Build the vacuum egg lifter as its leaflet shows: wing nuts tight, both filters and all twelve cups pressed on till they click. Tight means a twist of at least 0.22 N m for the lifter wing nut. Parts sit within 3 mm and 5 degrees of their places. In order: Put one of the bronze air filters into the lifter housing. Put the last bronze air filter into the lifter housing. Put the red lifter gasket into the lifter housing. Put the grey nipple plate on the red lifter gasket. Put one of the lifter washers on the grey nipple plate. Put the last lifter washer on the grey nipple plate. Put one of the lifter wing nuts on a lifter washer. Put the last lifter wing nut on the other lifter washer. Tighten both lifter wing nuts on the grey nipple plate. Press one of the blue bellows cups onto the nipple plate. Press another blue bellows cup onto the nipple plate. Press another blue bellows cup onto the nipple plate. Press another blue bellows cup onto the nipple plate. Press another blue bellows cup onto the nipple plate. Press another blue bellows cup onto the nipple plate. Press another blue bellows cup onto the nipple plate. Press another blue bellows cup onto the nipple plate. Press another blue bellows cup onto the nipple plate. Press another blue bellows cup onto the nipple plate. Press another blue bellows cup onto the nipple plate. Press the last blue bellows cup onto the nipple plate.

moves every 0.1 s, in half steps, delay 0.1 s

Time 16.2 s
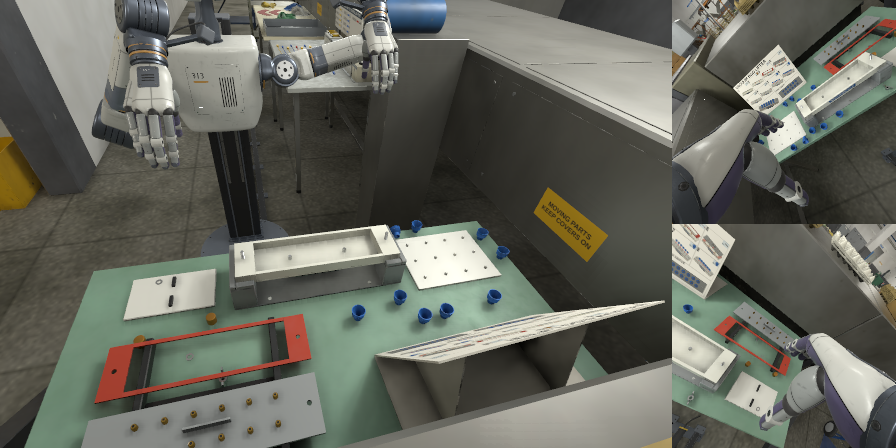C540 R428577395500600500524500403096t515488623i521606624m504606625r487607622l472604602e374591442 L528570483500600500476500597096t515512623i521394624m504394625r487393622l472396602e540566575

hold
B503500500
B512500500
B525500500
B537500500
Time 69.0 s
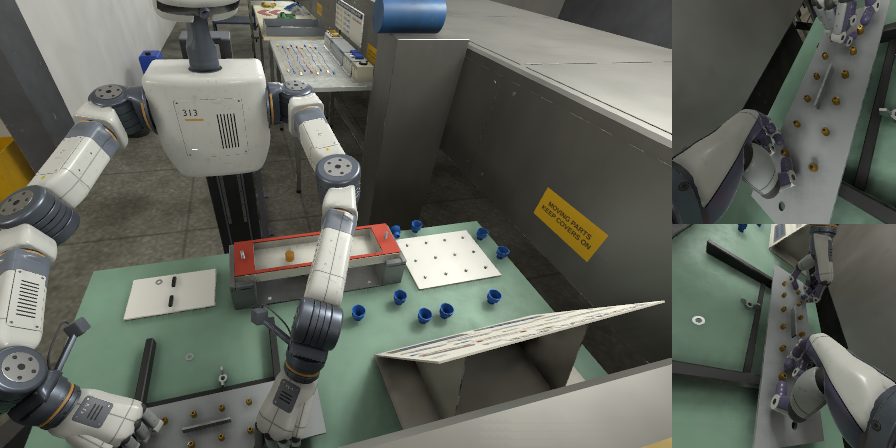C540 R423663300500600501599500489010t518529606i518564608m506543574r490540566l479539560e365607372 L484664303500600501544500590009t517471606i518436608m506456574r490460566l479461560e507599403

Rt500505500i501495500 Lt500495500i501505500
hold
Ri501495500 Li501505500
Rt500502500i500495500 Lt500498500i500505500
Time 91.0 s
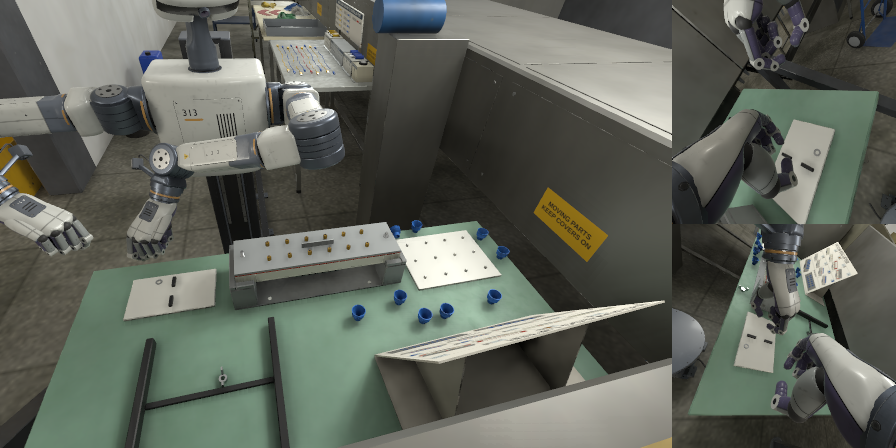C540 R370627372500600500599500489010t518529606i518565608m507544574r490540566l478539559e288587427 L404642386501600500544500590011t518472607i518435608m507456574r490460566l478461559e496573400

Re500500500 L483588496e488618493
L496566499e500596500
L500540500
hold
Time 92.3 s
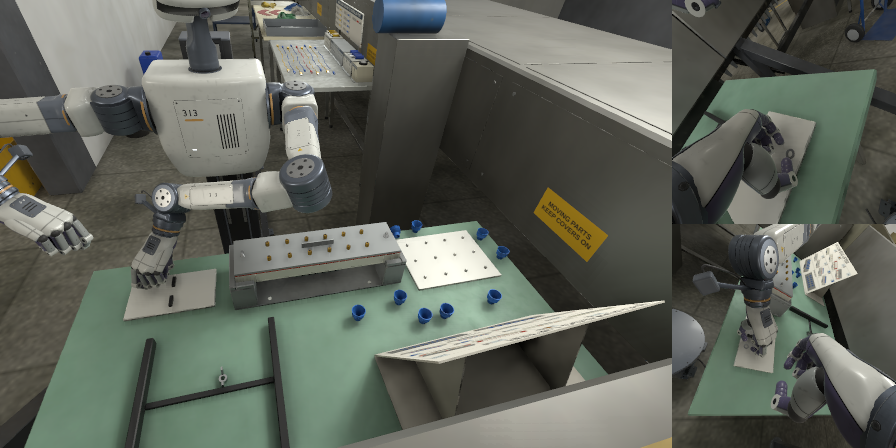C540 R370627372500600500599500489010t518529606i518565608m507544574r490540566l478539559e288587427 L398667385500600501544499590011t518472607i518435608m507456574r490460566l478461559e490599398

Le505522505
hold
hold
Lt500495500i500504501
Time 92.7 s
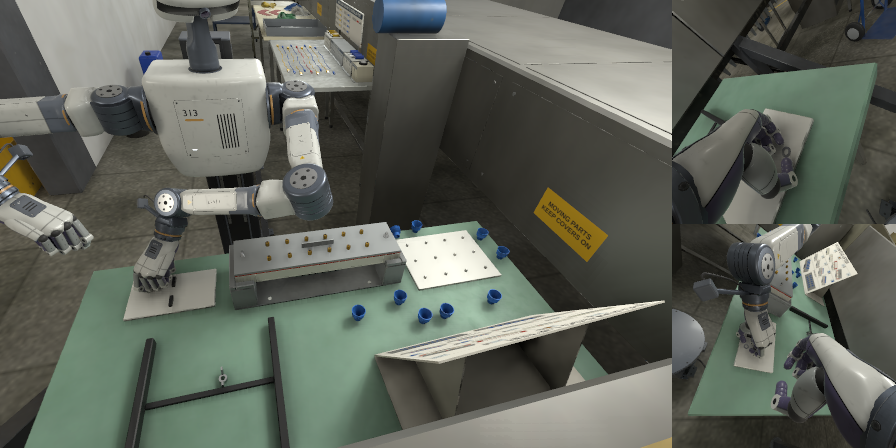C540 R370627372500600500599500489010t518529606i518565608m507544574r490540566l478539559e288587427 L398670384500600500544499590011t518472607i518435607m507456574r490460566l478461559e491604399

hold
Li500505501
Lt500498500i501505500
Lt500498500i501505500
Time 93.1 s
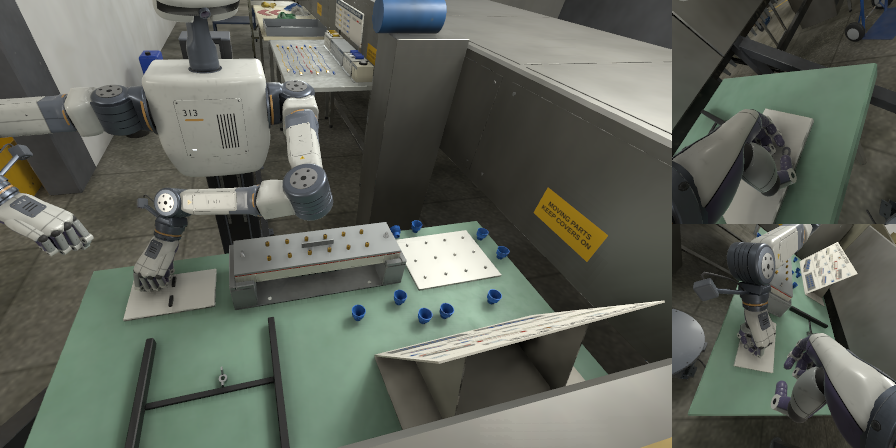C540 R370627372500600500599500489010t518529606i518565608m507544574r490540566l478539559e288587427 L398670384500600500544500590006t518468607i518438608m507456574r490460566l478461559e491604399

L500504500500500500500t500498500i501505500
Lt500501499i500501500
Lt500498498i500502498m500500499r500500499l501500499
L500504502i500503498m500500497r500500497l501500497
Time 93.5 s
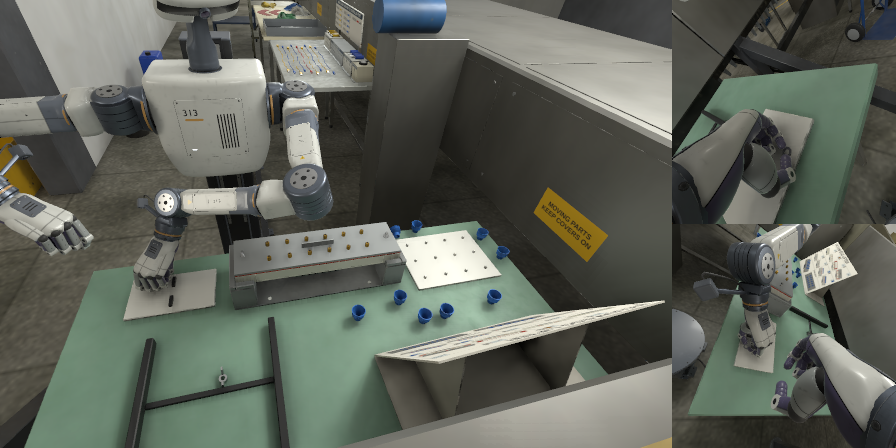C540 R370627372500600500599500489010t518529606i518565608m507544574r490540566l478539559e288587427 L398669384500600500544500590003t517467607i519442608m507456574r490460566l478461559e491604399

Lt500496498
Li501504499m500500497r500500497l501500497
Lm500500497r500500497
Lm500500497l500499498
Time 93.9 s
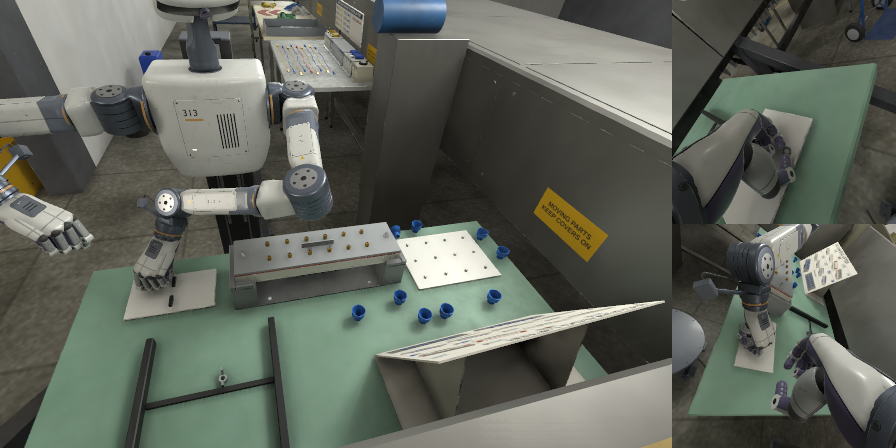C540 R370627372500600500599500489010t518529606i518565608m507544574r490540566l478539559e288587427 L398670385500600500544500590003t517467606i518442607m507456571r490460562l479461556e491605399

Lm500500497r500499497l500499498
L500496500
L504482499m500500497r500499498l500499498
L518464500500504500500
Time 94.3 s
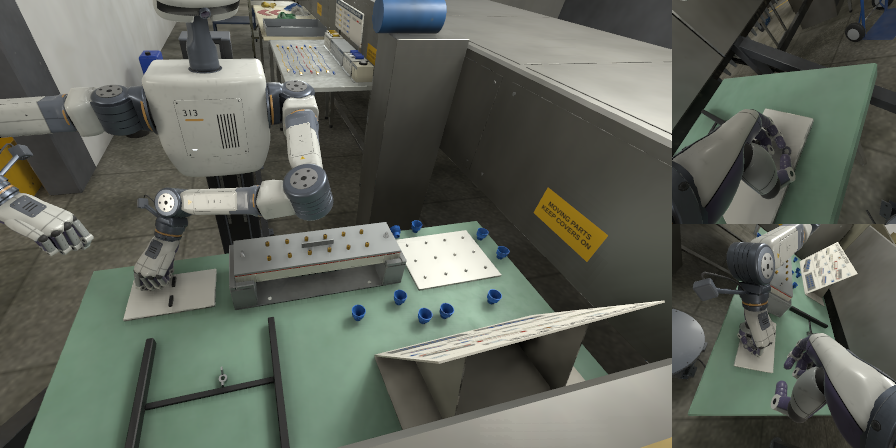C540 R370627372500600500599500489010t518529606i518565608m507544574r490540566l478539559e288587427 L398669385500600500544500590003t517467606i519442608m507456567r490459559l479460554e491604399

L543448500500508500500e554456504
L570440500500514500500m500499499r500499499e579444512
L588438500500516500500e598442524
L597438502500518500500e612444537
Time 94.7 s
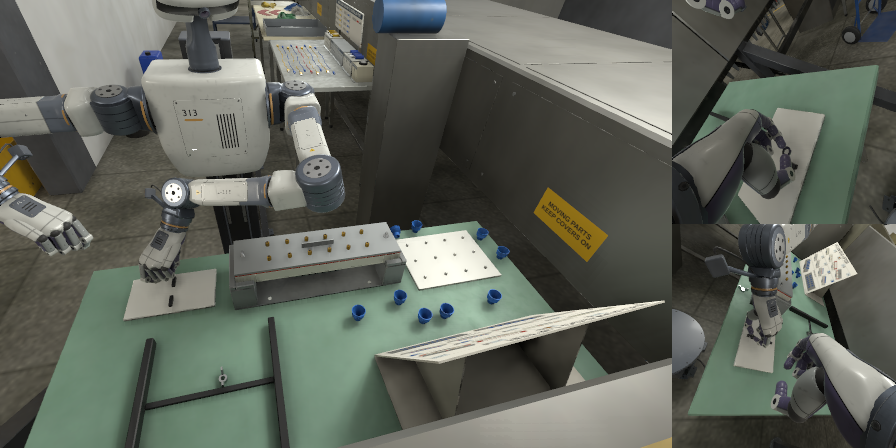C540 R370627372500600500599500489010t518529606i518565608m507544574r490540566l478539559e288587427 L406661385500600500548500588003t517467606i519442608m507456565r490459558l478459552e500597400

L601438501500518500500e612444547
L599438501502518500500e608442559
L599440501502518500500e607444569
L599438501502518500500
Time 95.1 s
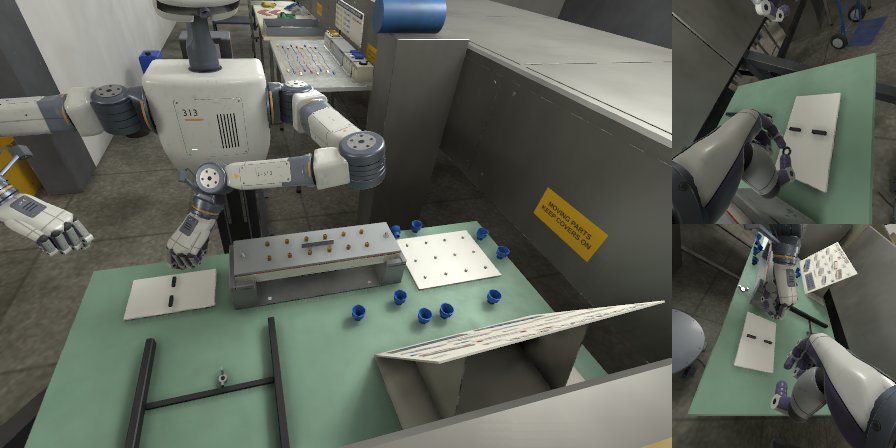C540 R370627372500600500599500489010t518529606i518565608m507544574r490540566l478539559e288587427 L425648385500600500558500581003t517467606i519442608m507455564r490458557l478459552e522586409

L601440501500518500500
L597440500500518500500
L590446499502516500500
L568468500502512500500
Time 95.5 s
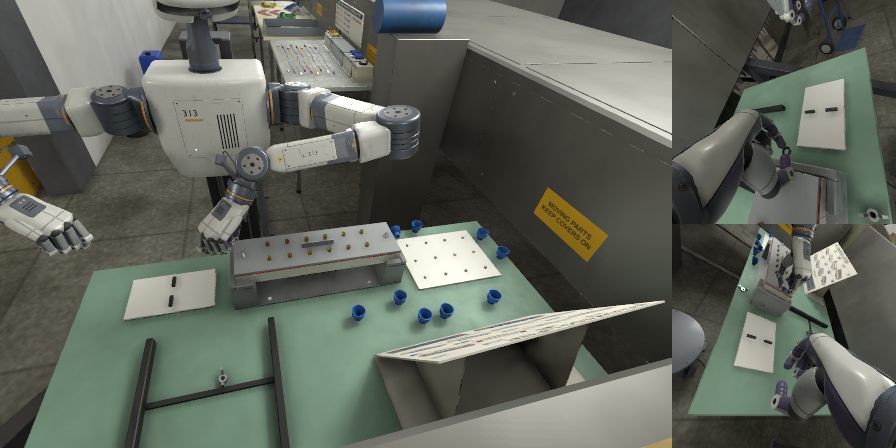C540 R370627372500600500599500489010t518529606i518565608m507544574r490540566l478539559e288587427 L445636385500600500568500574003t517467606i519442608m507455564r490458557l478459552e541577426

L537500499
L510520500e506504507
hold
hold
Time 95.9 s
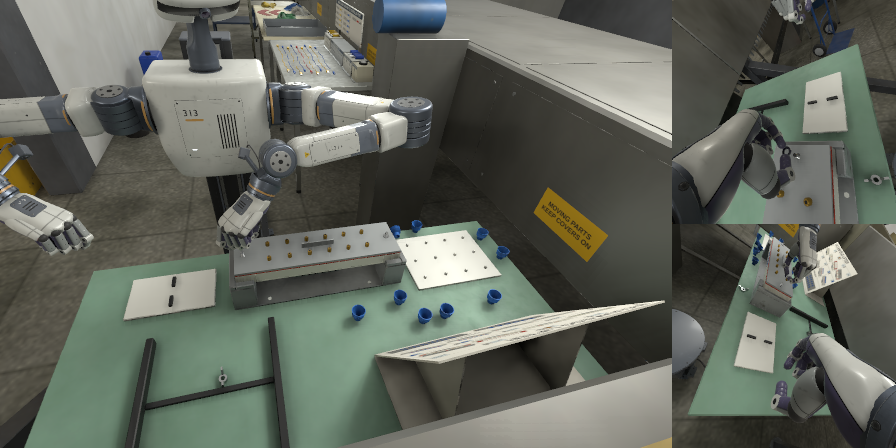C540 R370627372500600500599500489010t518529606i518565608m507544574r490540566l478539559e288587427 L454634385500600500572500570003t517467606i519442608m507455564r490458557l478459552e547577434

L500502500
Lt501498499
hold
L500510500
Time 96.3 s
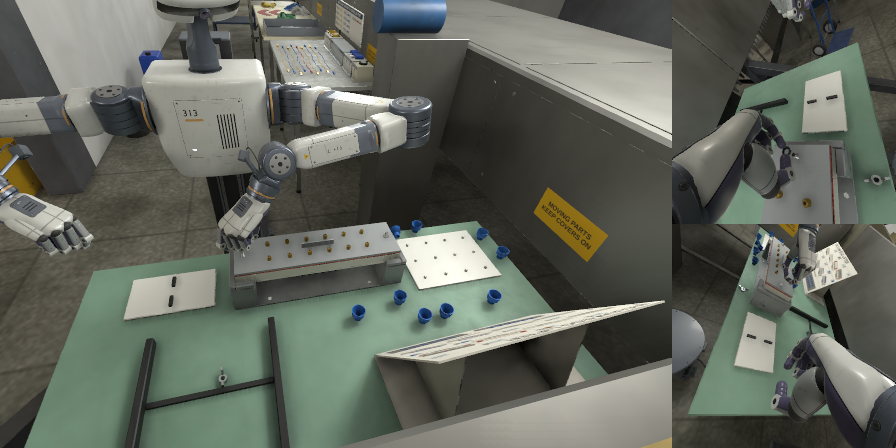C540 R370627372500600500599500489010t518529606i518565608m507544574r490540566l478539559e288587427 L454635385500600500572500570003t517467606i519442608m507455564r490458557l478459552e547576434

L500520502t500499499m500500501
L502526501i500503498m500501502r500500501l500500501
L502524500m500501503r500500502l500500502
L500518500
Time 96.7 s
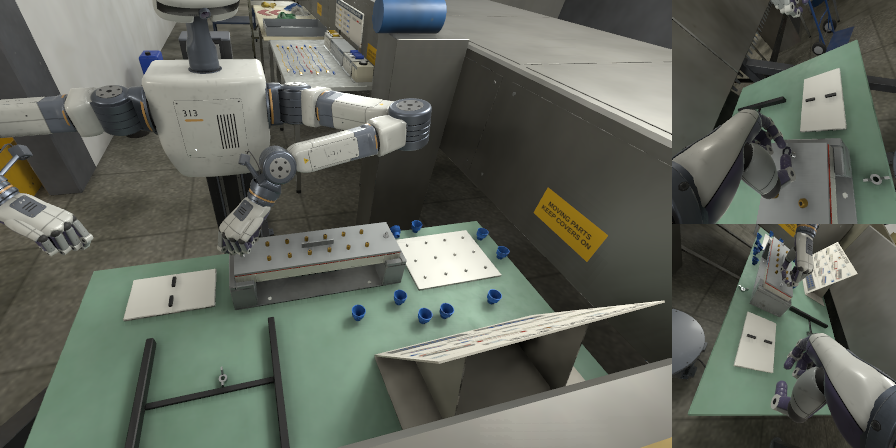C540 R370627372500600500599500489010t518529606i518565608m507544574r490540566l478539559e288587427 L454637385500600501571500570003t518467607i519442608m507455565r490458557l478459552e547578434

L500512500l501501501
L500506500
hold
hold
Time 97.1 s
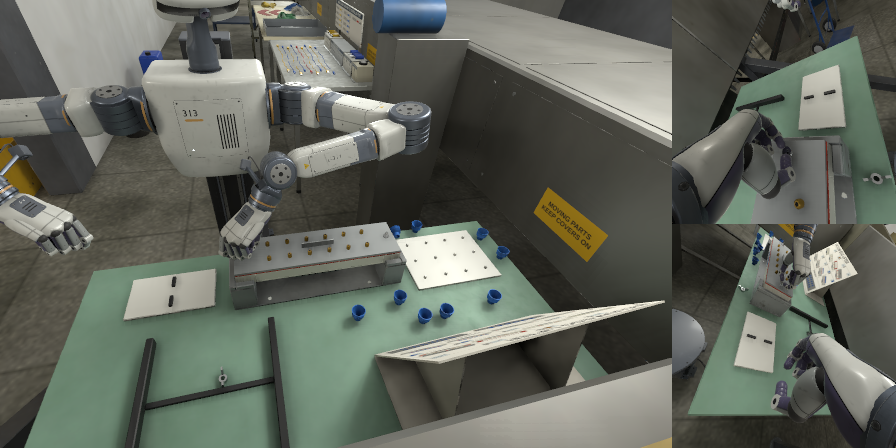C540 R370627372500600500599500489010t518529606i518565608m507544574r490540566l478539559e288587427 L454641385500600500572500570003t518467607i518442608m507456567r490458559l479460554e547580434

hold
L500506500
L500510500
L500512500
L500512500t500499500i500502499r500500501
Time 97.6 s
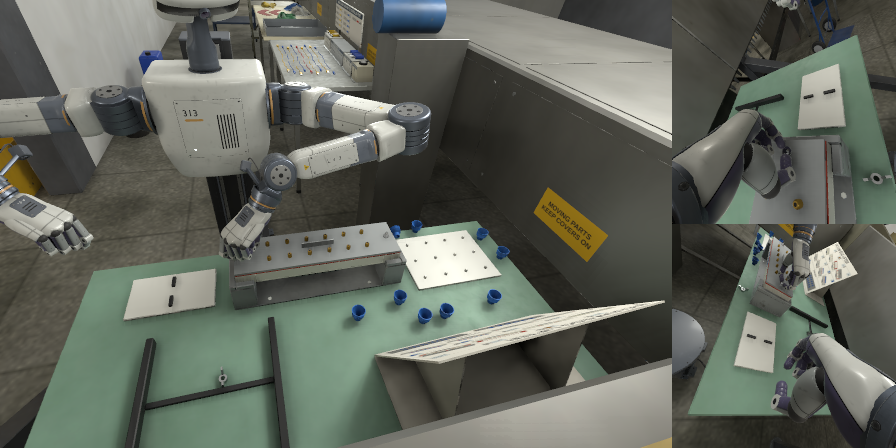C540 R370627372500600500599500489010t518529606i518565608m507544574r490540566l478539559e288587427 L454642385500600501572500570003t518467606i518442608m507456567r490458560l479460554e547581433

Lt500499500i500501500r500500501
Lt500501500i500499500r500500499
Lt500503500i500496500r500500499
Lt500506500i499494500
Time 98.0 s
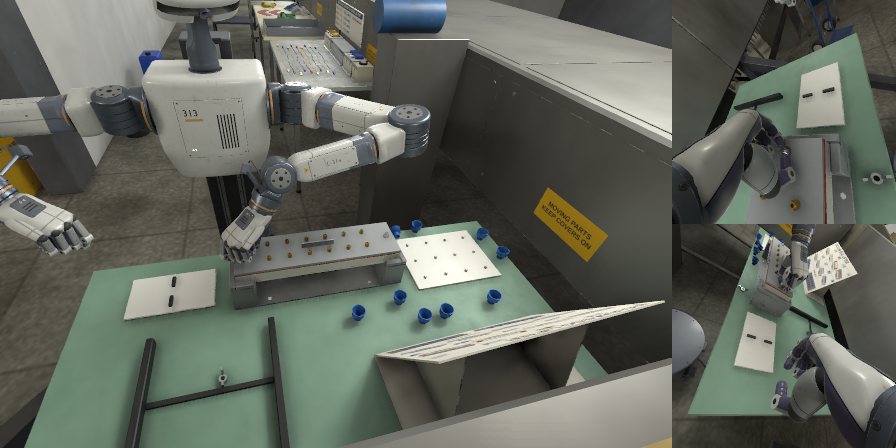C540 R370627372500600500599500489010t518529606i518565608m507544574r490540566l478539559e288587427 L454643385500600501572500570003t518467607i518442608m507456567r490458560l479460554e547581433

Lt500504500i499494500m500500503r500500502l500500502
Lm500500505r500501505
Lm500500505
Lm500500504r500501503l500500502
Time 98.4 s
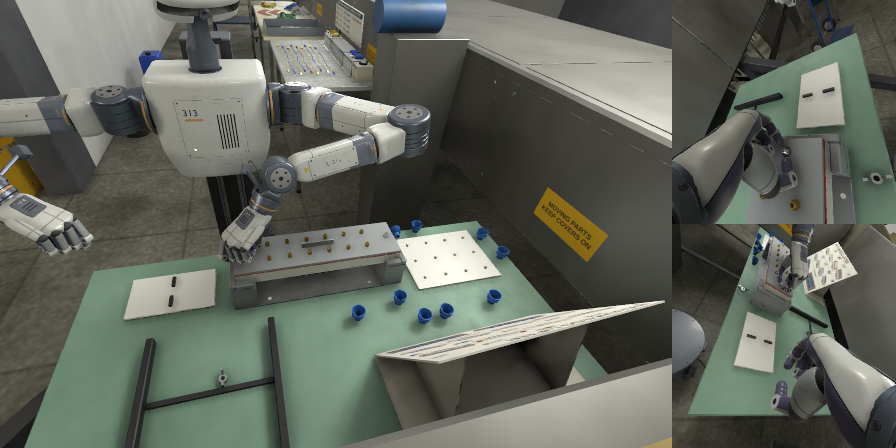C540 R370627372500600500599500489010t518529606i518565608m507544574r490540566l478539559e288587427 L454643385500600501572500570011t518472607i517435608m507456570r490459562l479460556e547581433

Lr500500502
Lt499500500r500500502l500500502
hold
Ll500500501
hold
L500496500l500501501
L500488500
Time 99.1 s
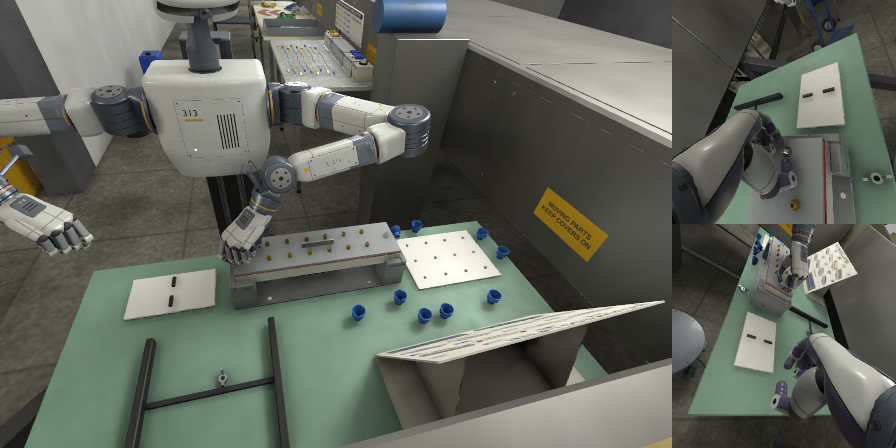C540 R370627372500600500599500489010t518529606i518565608m507544574r490540566l478539559e288587427 L454643385500600500571500570011t517472607i517435608m507456574r490459566l478460558e547581433

L500476500
L500464500l501500500
L500462500
L500468500500502500500
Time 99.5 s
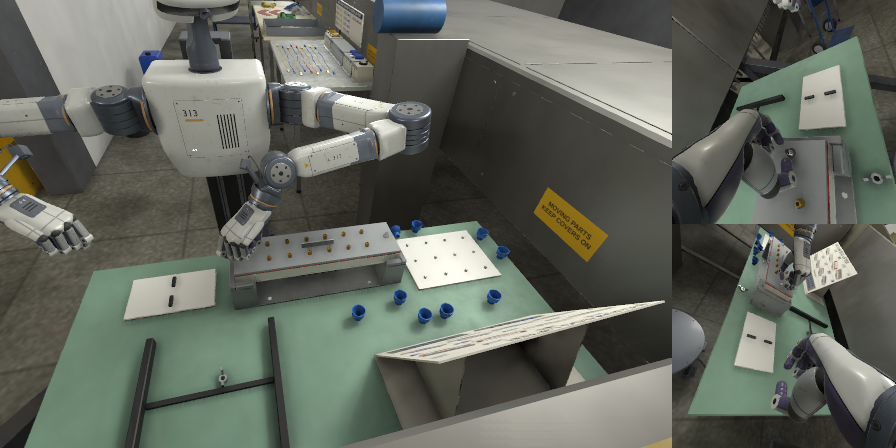C540 R370627372500600500599500489010t518529606i518565608m507544574r490540566l478539559e288587427 L454639385500600501571500570011t517472607i517435608m507456574r490459566l478461559e547579434

L500480500
hold
hold
hold
